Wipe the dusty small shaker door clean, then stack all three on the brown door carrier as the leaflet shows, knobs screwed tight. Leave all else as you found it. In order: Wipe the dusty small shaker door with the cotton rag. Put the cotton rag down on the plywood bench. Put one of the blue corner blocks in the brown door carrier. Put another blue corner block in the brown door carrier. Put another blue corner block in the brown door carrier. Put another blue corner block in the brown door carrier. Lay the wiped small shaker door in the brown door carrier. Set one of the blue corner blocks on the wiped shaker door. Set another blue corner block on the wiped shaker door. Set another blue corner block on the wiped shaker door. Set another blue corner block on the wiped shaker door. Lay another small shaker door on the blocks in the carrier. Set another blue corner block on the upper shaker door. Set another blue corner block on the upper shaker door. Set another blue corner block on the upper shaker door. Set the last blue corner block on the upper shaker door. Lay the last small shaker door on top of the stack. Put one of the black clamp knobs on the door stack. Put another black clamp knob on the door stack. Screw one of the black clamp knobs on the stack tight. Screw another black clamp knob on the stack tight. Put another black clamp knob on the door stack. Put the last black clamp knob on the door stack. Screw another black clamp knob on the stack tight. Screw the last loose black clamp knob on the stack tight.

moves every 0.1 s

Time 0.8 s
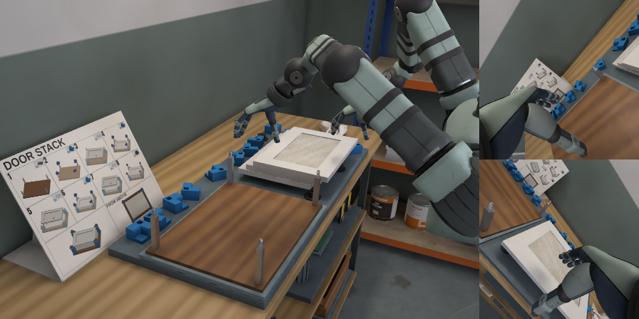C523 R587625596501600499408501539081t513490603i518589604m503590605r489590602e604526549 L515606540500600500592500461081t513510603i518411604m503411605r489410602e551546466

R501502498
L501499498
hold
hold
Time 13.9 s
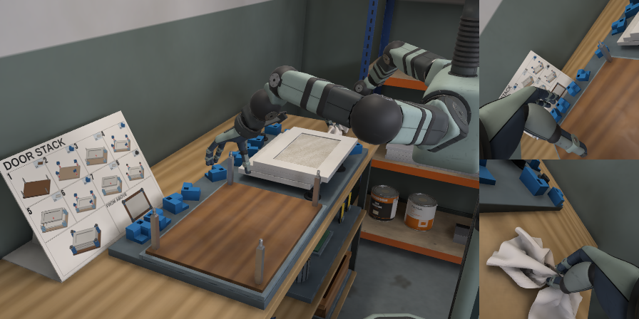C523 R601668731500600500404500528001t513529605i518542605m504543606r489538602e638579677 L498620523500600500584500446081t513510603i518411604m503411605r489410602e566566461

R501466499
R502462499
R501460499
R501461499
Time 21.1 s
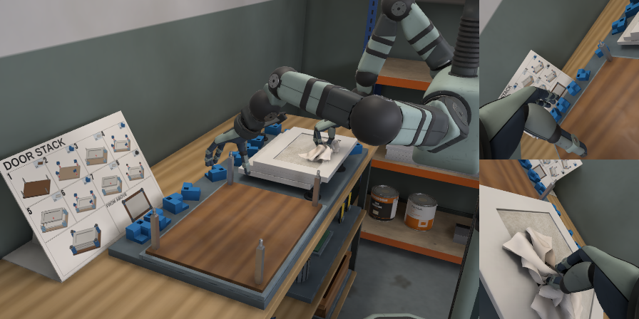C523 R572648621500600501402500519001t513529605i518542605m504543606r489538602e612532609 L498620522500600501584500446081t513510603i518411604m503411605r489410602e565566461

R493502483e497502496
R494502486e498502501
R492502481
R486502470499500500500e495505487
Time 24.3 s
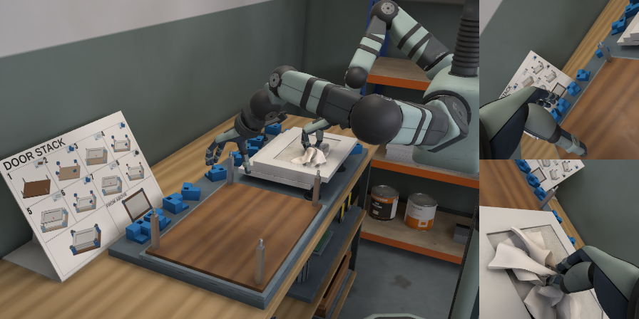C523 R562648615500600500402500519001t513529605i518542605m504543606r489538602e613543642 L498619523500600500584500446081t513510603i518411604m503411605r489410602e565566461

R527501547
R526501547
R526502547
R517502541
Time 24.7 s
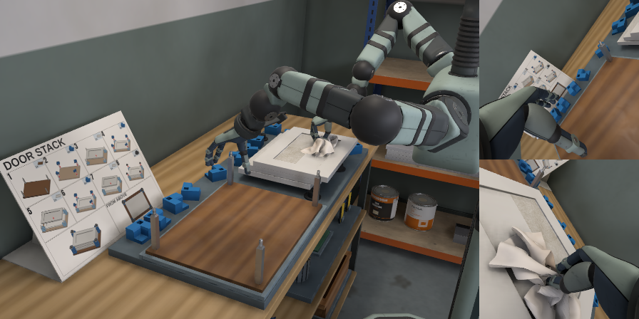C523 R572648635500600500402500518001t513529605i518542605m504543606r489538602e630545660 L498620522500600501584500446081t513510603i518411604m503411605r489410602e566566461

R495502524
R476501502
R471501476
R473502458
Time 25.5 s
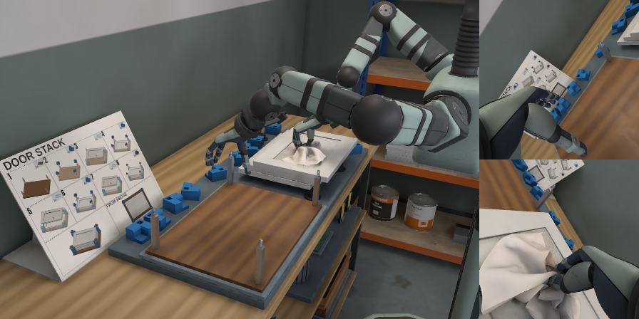C523 R555648617500600500402500518001t513529605i518542605m504543606r489538602e612544641 L498620522500600500584500446081t513510603i518411604m503411605r489410602e566566461

R475501452
R477502464
R481502494
R489501522
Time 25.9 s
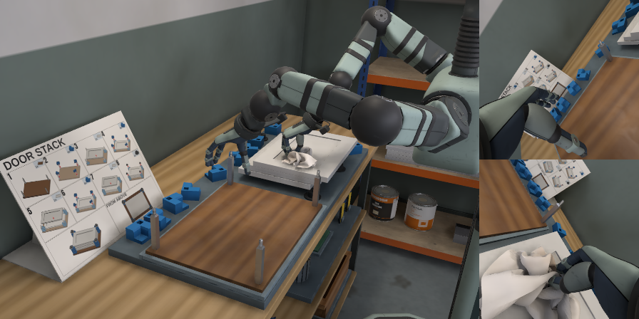C523 R545648606500600501402500518001t513529605i518542605m504542606r489538602e604547630 L498620522500600501584500446081t513510603i518411604m503411605r489410602e566566461

R506501540
R520502546
R526502548
R527502547
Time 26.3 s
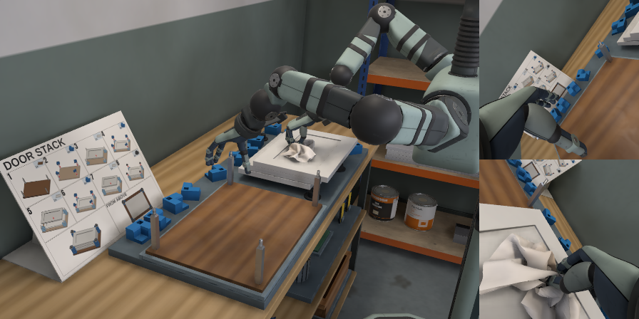C523 R551648625500600500402500518001t513529605i518542605m504542606r489538602e612545643 L498619523500600500584500446081t513510603i518411604m503411605r489410602e566566461

R527502547
R527502547
R529502546
R531502537
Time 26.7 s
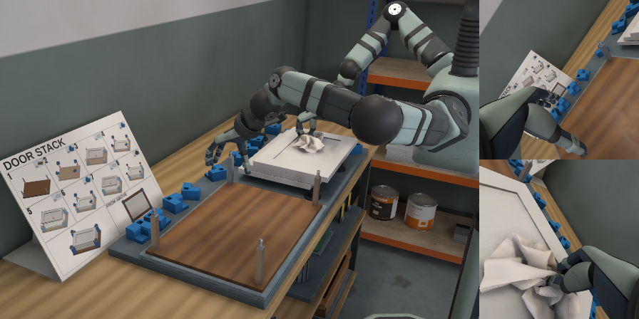C523 R560648642500600500402500518001t513529605i518542605m504542606r489538602e626545658 L498620522500600501584500446081t513510603i518411604m503411605r489410602e566566461

R532502515
R528502498
R517502495
hold
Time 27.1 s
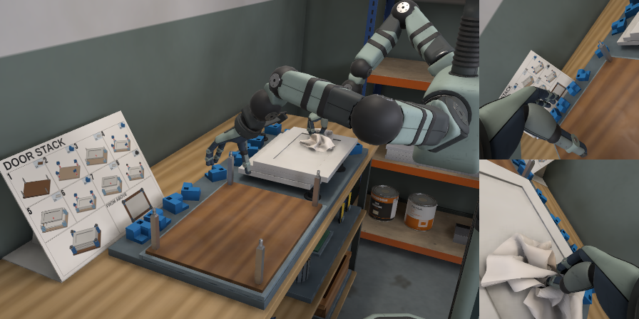C523 R570648645499600500402499518001t513529605i518542606m504543606r489538602e634544662 L498620522500600501584500446081t513510603i518411604m503411605r489410602e566566461

hold
hold
hold
R502485500
R502469500
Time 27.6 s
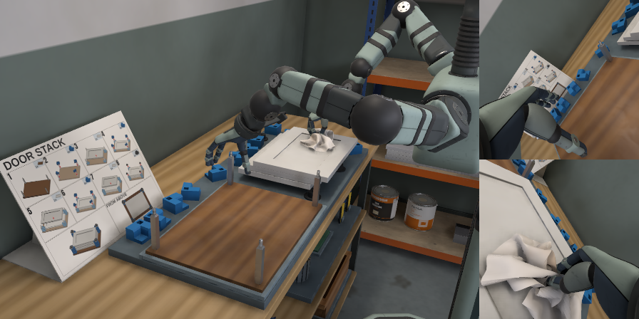C523 R570646646500600500402500518001t513529605i518542606m504543606r489538602e636543661 L498620523500600500584500446081t513510603i518411604m503411605r489410602e566566461

R503453502
R506447508500501500500
R511455524
R516470541500501500500
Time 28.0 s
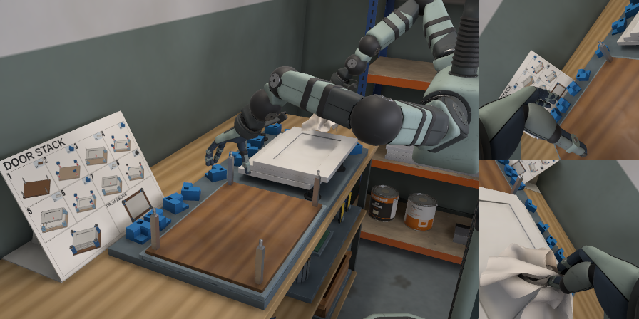C523 R572626650500600500402500519001t513529605i518542606m504543606r489538602e650533658 L498620522500600501584500446081t513510603i518411604m503411605r489410602e566566461

R519492552500502500500
R521508555e526521520
R521516554500502499500e521524520
R521518553
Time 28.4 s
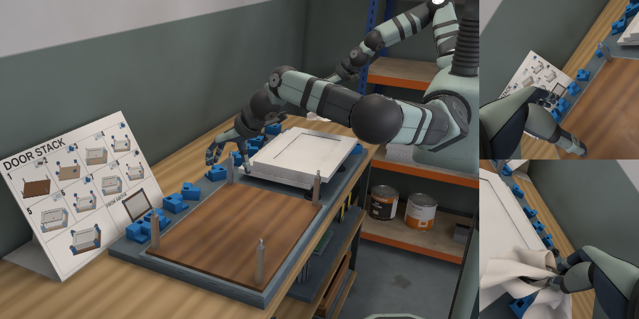C523 R579627673500600500402500522001t513529605i518542606m504543606r489538602e663540666 L498620523500600500584500446081t513510603i518411604m503411605r489410602e565566461

R521518553500502500500
R520518553
R520518553501502500500
R520518553501502500500
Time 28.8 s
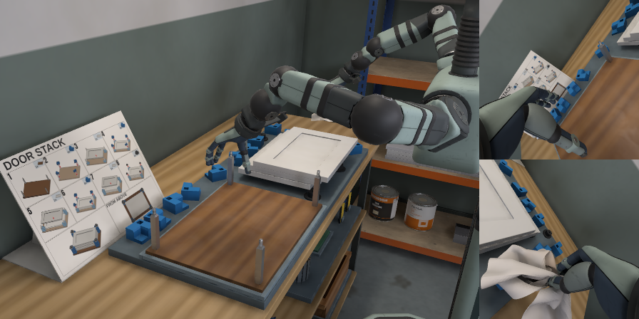C523 R587635697500600500403500524001t513529605i518542606m504542606r489538602e668549672 L498619523500600500584500446081t513510603i518411604m503411605r489410602e566566461

R521518553500502500500
R520518552500502500500
R520519551
R519519548501501500500
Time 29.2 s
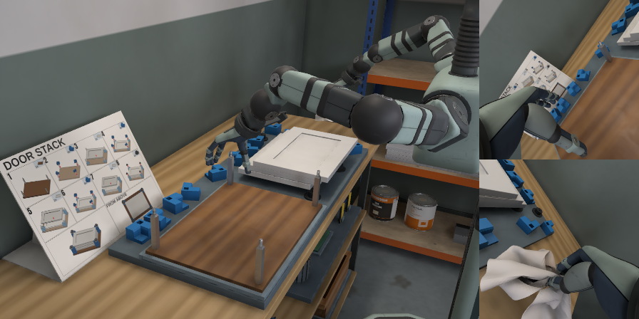C523 R594644720500600499404501526000t513529605i518542606m504542606r489538602e666558676 L498619523500600500584500446081t513510603i518411604m503411605r489410602e566566461

R514519536501501500500
R509517522
R505510510
R501502502500501500500
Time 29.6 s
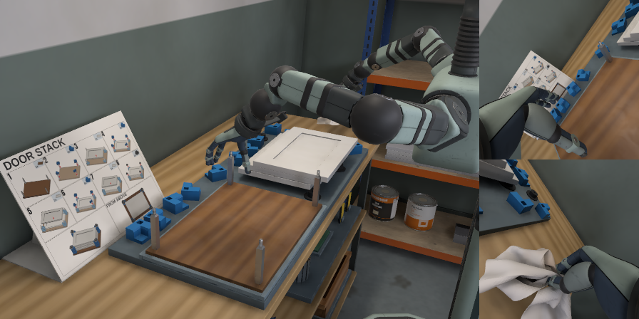C523 R598651732501600500404501527000t513529605i518542606m504542606r489538602e662566679 L498619523500600500584500446081t513510603i518411604m503411605r489410602e566566461

R500499499
hold
hold
hold
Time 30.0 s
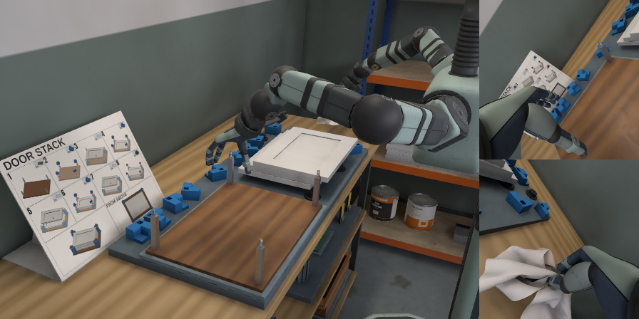C523 R598651731501600499404501528000t513529605i518542606m504542606r489538602e661567679 L498619523500600500584500446081t513510603i518411604m503411605r489410602e566566461

hold
hold
R500498498
hold
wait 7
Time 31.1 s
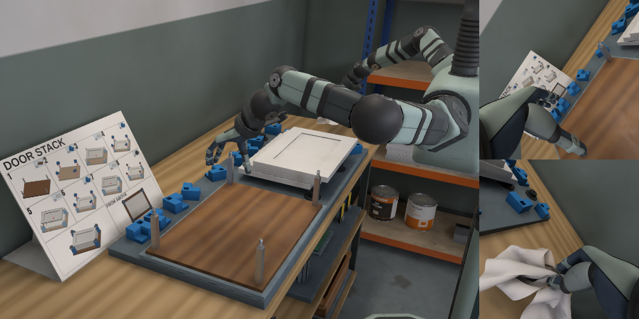C523 R598651731501600500404501528000t513529605i518542606m504542606r489538602e661566679 L498619523500600500584500446081t513510603i518411604m503411605r489410602e566566461

R499514499
R498528500500499500500
R497535501
R497535500
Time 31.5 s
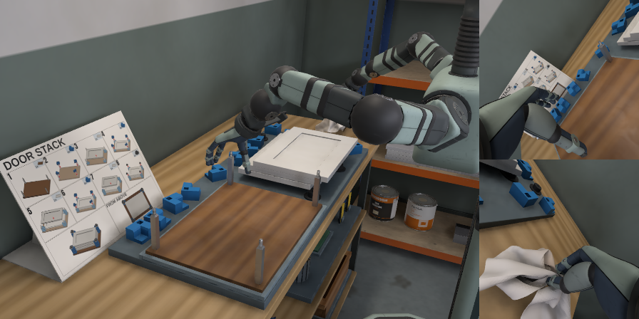C523 R597661732501600499404501527000t513529605i518542606m504542606r489538602e657573680 L498619523500600500584500446081t513510603i518411604m503411605r489410602e566566461

R499530499501500501500
R500521499t503532484i497481490m500490494
R501510499t502522490i499491495m500498497r499507502
Rt500499498i500509500m500509498r499517502
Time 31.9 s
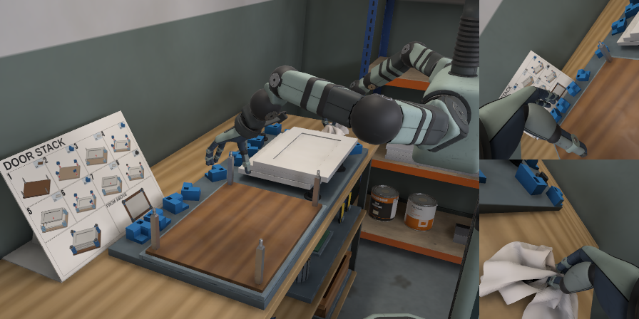C523 R597671732500600500404500527001t513529605i518542606m504543606r489538602e655580681 L498619523500600500584500446081t513510603i518411604m503411605r489410602e566566461

Rt499482500i500522500m499525501r498529501
Rt499479500m500521500r500519500
Ri499518499m500515500r502509498
Rt500493499i499508499r502505498
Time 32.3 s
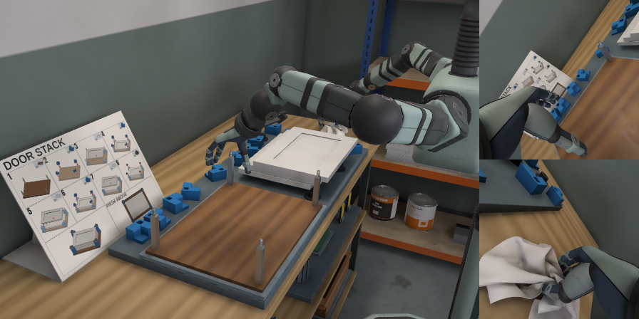C523 R597671732500600500404500527040t512513605i518564606m503566606r489564603e655580681 L498619523500600500584500446081t513510603i518411604m503411605r489410602e566566461

Ri499503500r501504499
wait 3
Rt500500501
hold
hold
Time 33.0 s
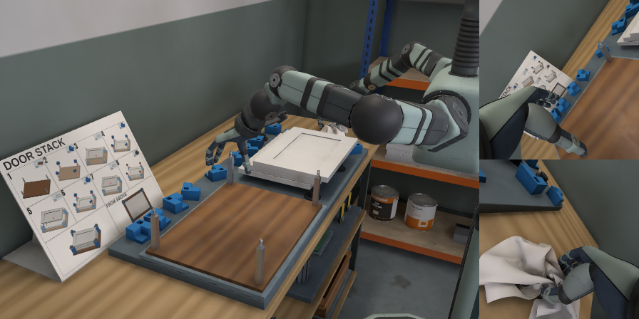C523 R597671732500600500404500527044t512511605i517567606m503567605r490567602e655580681 L498619523500600500584500446081t513510603i518411604m503411605r489410602e566566461

R501484499t500497500i500504500m500503500r500504500
R501467499t500493500i500507500m500507500r500507500
R501453499t500490500i500510500m500510500r500510500e513472497
R501449498i500508500m500508500r500508500
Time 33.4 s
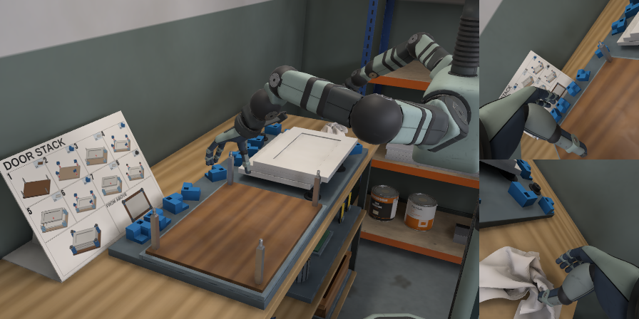C523 R597659732500600500404500527057t512505605i518574606m503574605r490574602e659572680 L498619523500600500584500446081t513510603i518411604m503411605r489410602e566566461

R501456498
R501468499m500502500
R501482500
hold
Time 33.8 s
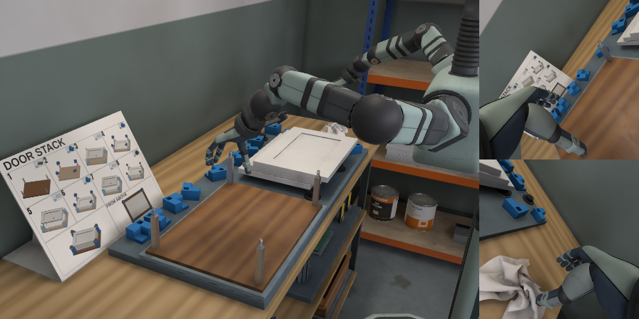C523 R597645732500600500404500527066t512500605i518578606m503578605r490579602e662564678 L498620523500600500584500446081t513510603i518411604m503411605r489410602e566566461

R501498499
hold
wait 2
R500499499t500499500
Rt500497500i501503500m500502500r500494500
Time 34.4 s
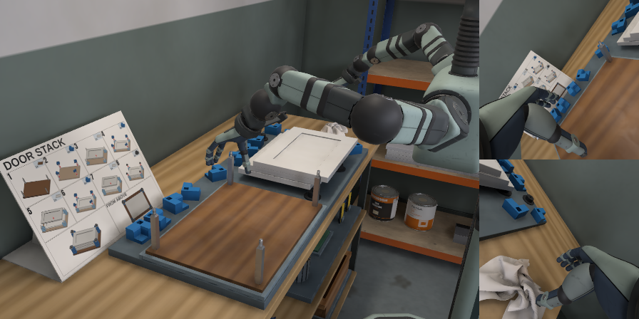C523 R597645732500600500404500527066t512500605i518579606m503579605r490579602e662564678 L498619523500600500584500446081t513510603i518411604m503411605r489410602e566566461

Rt500494499i501507499m501506500r500473492
Rt500491499i502507500m502509500r501458473
Rt500492499i502507499m502509500r502465459
Rr502484465
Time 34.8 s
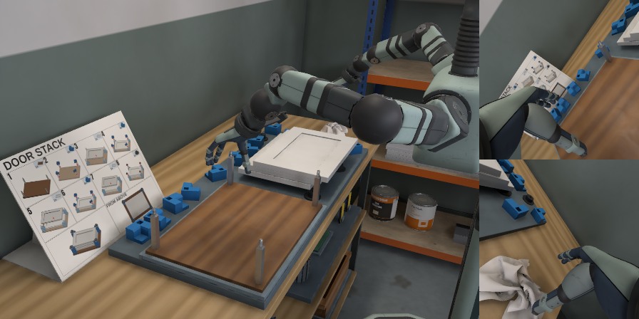C523 R596645732500600500404500527081t512491604i520588605m505588606r491535569e662564678 L498619523500600500584500446081t513510603i518411604m503411605r489410602e566566461

Rr501496480
Ri500501500
Rr500499496
R497499496499504500500t500508501i500497501m500497500r500500498
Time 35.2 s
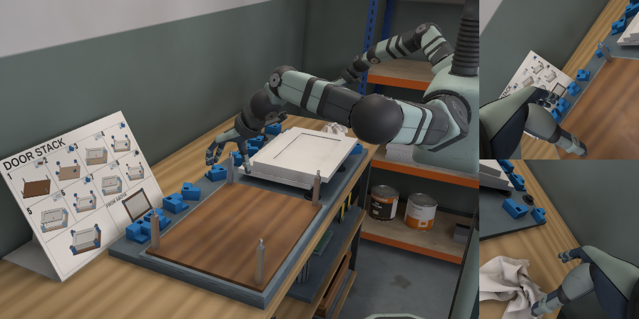C523 R596645732500600500404500528081t512490603i520588605m505589606r492534556e662564678 L498619523500600500584500446081t513510603i518411604m503411605r489410602e566566461

R491500490497511501500t500509501i500495501m500493500
R483501483495519503500t500508501i500495501m500490500
R478502479494524504500t500504500i500498500m500496500
R475502477494527505500i500501499m500496500
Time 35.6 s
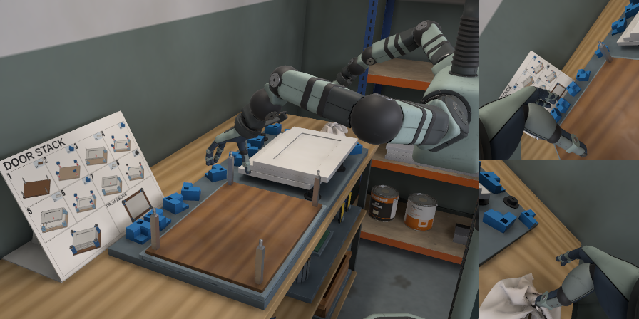C523 R590645725497600494413500550069t513499604i520580607m505581605r492534556e661562678 L498619523500600500584500446081t513510603i518411604m503411605r489410602e566566461

R475503476494528505500i500503498
R475503475494528506500i500503498
R475503475495528507500i500503498
R475503474496528507500t500503501i500507498
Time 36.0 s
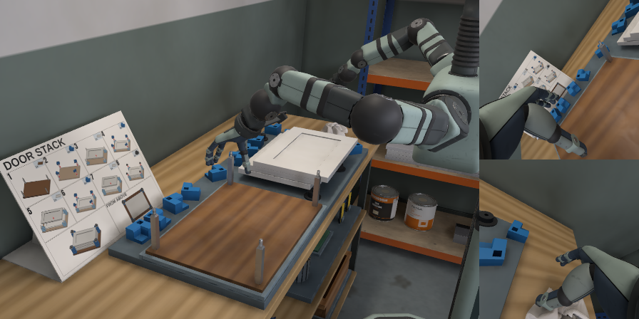C523 R579647714485598489442500581067t513500604i519579607m505579605r492534556e655560677 L498620523500600500584500446081t513510603i518411604m503411605r489410602e566566461

R475503475496528507500t500508501i500504499m500497500r500500499
R475502474497528508500t500499500i501505498m500499500r500500499
R475502474498528508500t500497500i501501499r500500501
R475503474499528508500i501501499m500501500r500500501
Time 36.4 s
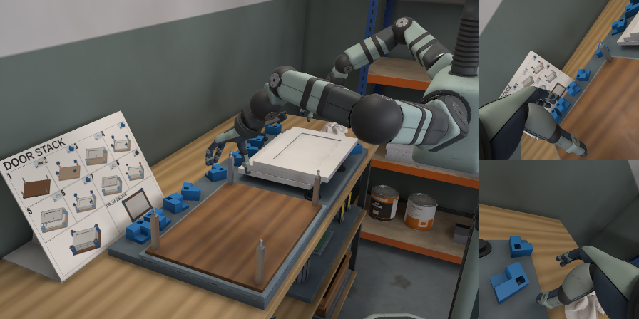C523 R566648702469595495485500599066t512501605i520580607m505578605r492534556e640559673 L498620523500600500584500446081t513510603i518411604m503411605r489410602e566566461

R475505475499528509500i500502499
R478507478500524508500
R485510483500518505500i500503498
R492508490500511503500t500504501i500506499m500498500r500500499
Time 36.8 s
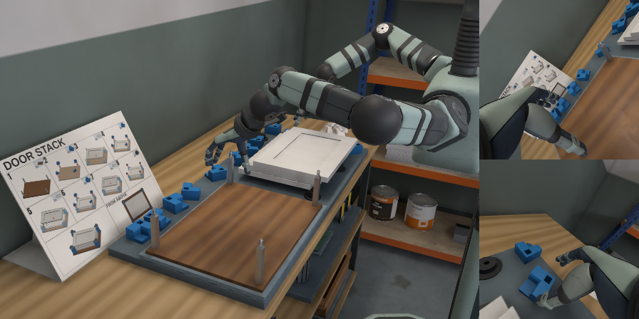C523 R558652693461592506516500599067t512500605i520579607m505578605r492534556e622563665 L498620523500600500584500446081t513510603i518411604m503411605r489410602e566566461

R497504496500505502500t501514501i500501500m500493500r500500498
Rt501525499i500494501m500488499r500500497
Rt501527497i499490502m500487498
Rt499488499i500507498m500507500r500500502
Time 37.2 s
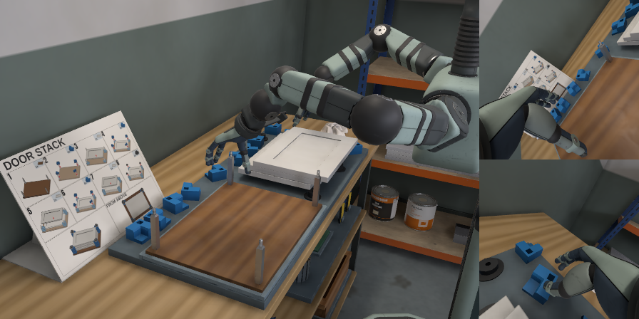C523 R557653693460591507519500598037t513521605i519575608m505567605r492534553e619564663 L498619523500600500584500446081t513510603i518411604m503411605r489410602e566566461

Ri501508498r500500502
Ri501507498r500500502
Rt500491499i500500499
Ri500498499
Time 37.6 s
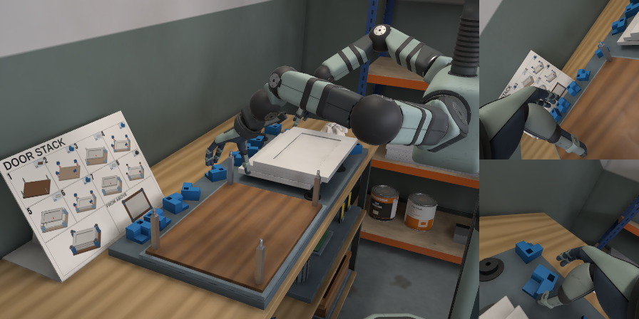C523 R557653693460591507518500598067t512501605i520581606m505578605r492534555e619564663 L498620523500600500584500446081t513510603i518411604m503411605r489410602e566566461

Ri500497499
Rt500504500i500499500m500497500
R502500501t501514500i500496501m500493499r500500498
Rt500499500i500499500m500501500r500500501
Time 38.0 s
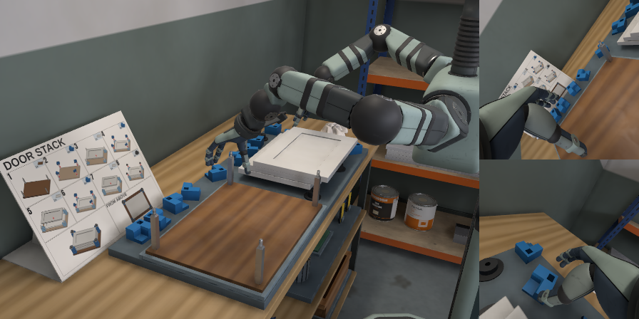C523 R557653693460591507518500598060t513505605i520579606m505576605r492534555e620564664 L498620523500600500584500446081t513510603i518411604m503411605r489410602e566566461

Rm500503500r500500501
Rr500500501
hold
R501501500
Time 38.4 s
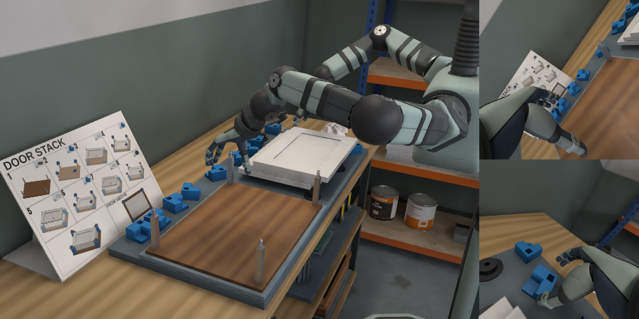C523 R557653693460591507518500598065t512501605i520578605m505578605r492534556e620564664 L498620523500600500584500446081t513510603i518411604m503411605r489410602e566566461

R502508501
R502516501
R502520501
R502520500
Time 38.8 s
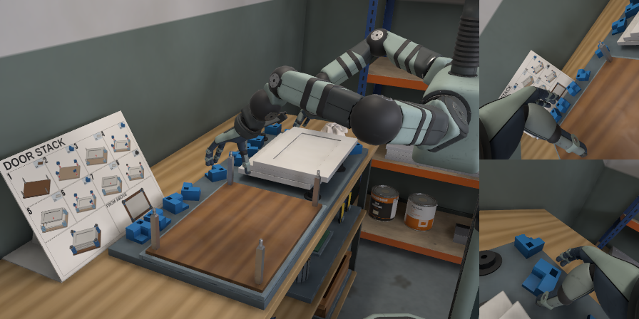C523 R558660694460591507518500598066t512500605i520578605m505578605r492534556e618568664 L498620523500600500584500446081t513510603i518411604m503411605r489410602e566566461

R501516500
R501512500
R501507500
hold
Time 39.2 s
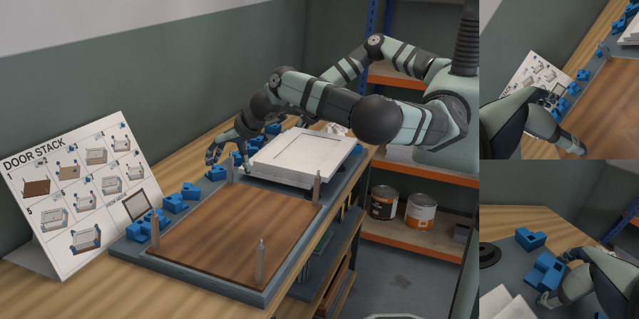C523 R557665694460591507519500598066t512500605i520578605m505578605r492534556e616571663 L498620523500600500584500446081t513510603i518411604m503411605r489410602e566566461

hold
Ri500498500m500498500
Rt500503500i500495500m500495500
Ri500495500m500495500
Rt500503500i500495500m500495500
Rt500503500i500495500m500495500
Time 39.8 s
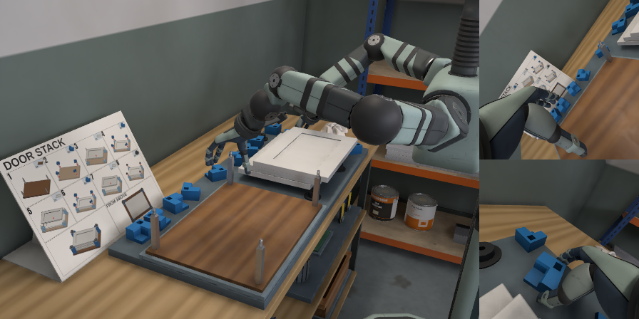C523 R558665694460591507518500598058t512503605i520573605m505573605r492534556e616572663 L498620523500600500584500446081t513510603i518411604m503411605r489410602e566566461

Rt500503500i500495500m500495500
Rt500503500i500495500m500495500
Rt500503500i500495500m500495500
Rt500500499i500495500m500495500
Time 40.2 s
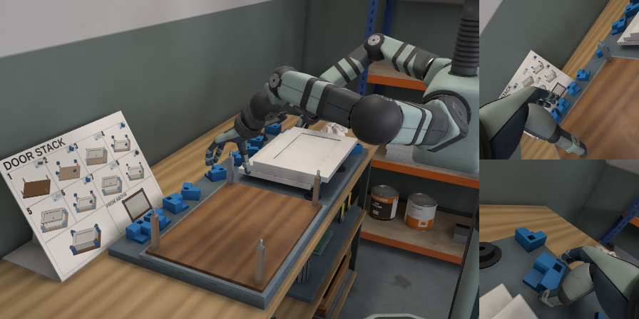C523 R558665694460591507519500598050t513505605i520568605m505568605r492534556e616572663 L498620523500600500584500446081t513510603i518411604m503411605r489410602e566566461

Rt500503500i500498500m500499500
Rt501514500i500496500m500496499r500500498
Rt501524498i499492499m500493498
Rt502524497i499490498m500490497r500500497
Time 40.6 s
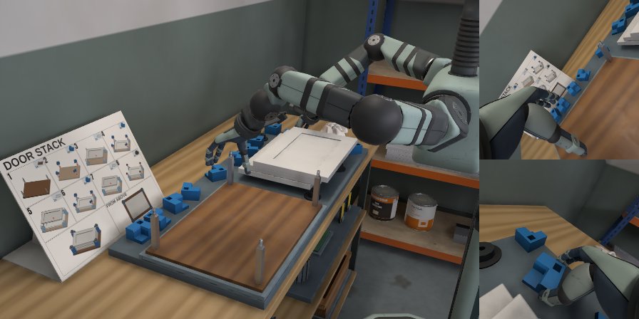C523 R558665694460591507518500598047t512507605i520567606m506567605r492534554e616572663 L498620523500600500584500446081t513510603i518411604m503411605r489410602e566566461

Rt501524496i499487498m499488497
R501498500r500500498
R501489500r500500498e502497501
R502479500m500488497r500500498e505491502
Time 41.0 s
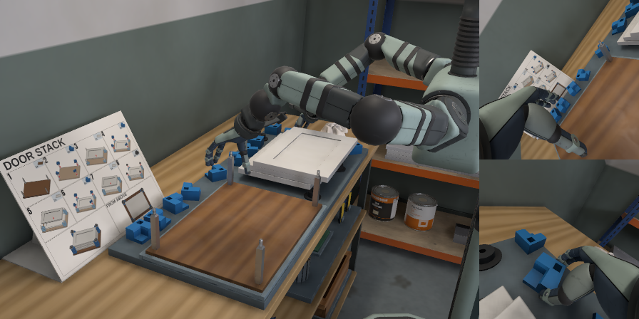C523 R557662694460591507518500598047t512507605i520566605m505567605r492534551e617571664 L498620523500600500584500446081t513510603i518411604m503411605r489410602e566567461

R502476500e505488501
R502479500500501500500r500500498e504490500
R501488500e501495499
R500495500
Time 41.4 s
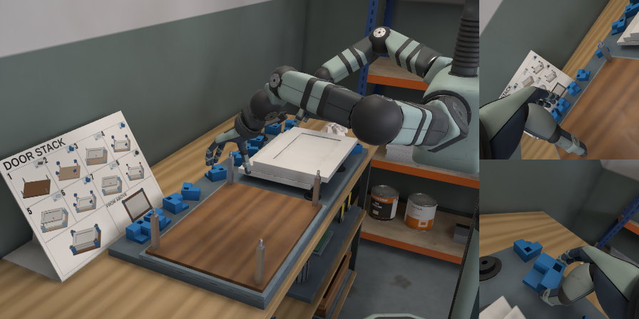C523 R558655694460591507519500598047t512507605i520566605m505567605r492534549e620566664 L498620523500600500584500446081t513510603i518411604m503411605r489410602e566566461

R501499500t502524496r500501498
hold
hold
hold
R510491499500493500500r500501499
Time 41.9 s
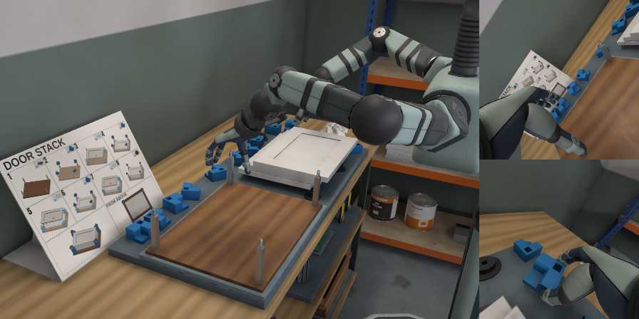C523 R558655694460591507519500598047t512507604i520566605m505567605r492535548e620566664 L498620523500600500584500446081t513510603i518411604m503411605r489410602e566566461

R519483498500486500500
R528475498500480501500
R533472497500476501500
R535470496500475501500
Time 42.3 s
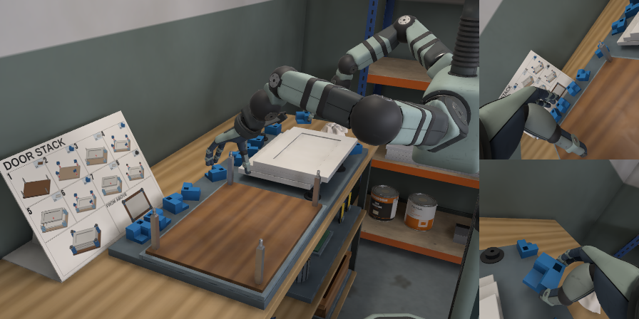C523 R570643692459591495487500599047t512507604i520566605m505567605r492536547e641557672 L498619523500600500584500446081t513510603i518411604m503411605r489410602e566567461

R534470496500475500500
R533470496499474500500
R531472496499475500500e574530503
R525478495500480500500e555539501
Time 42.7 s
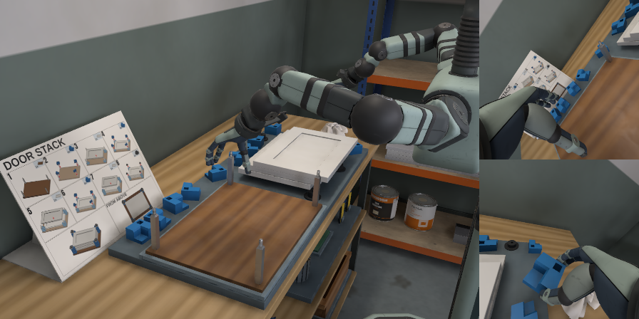C523 R583631690463590480453500588047t512507604i520566605m505567605r492536547e676563677 L498619523500600500584500446081t513510603i518411604m503411605r489410602e566566461

R518484496500486500500e533536500
R509491498500492500500e514521500
hold
hold
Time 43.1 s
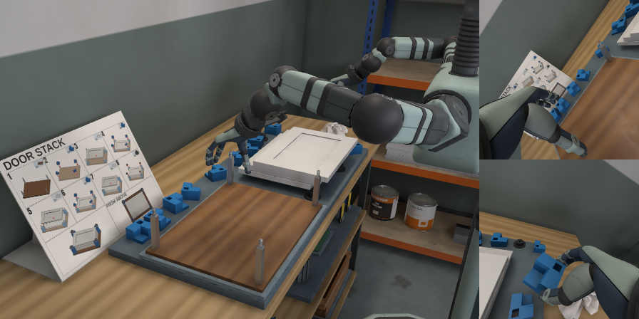C523 R586628690465590476444500583047t512507604i520566605m505567605r492536547e685574677 L498619523500600500584500446081t513510603i518411604m503411605r489410602e565566461

hold
B500501501
B501507510
B502519526
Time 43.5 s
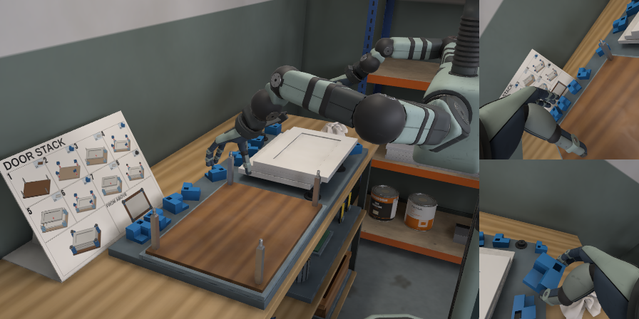C523 R583628688465590475442500582047t512507604i520566605m505567605r492536547e683574677 L499619519500600500585500448081t513510603i518411604m503411605r489410602e566566459

B503531544
B503541556
B503545562
B502543559
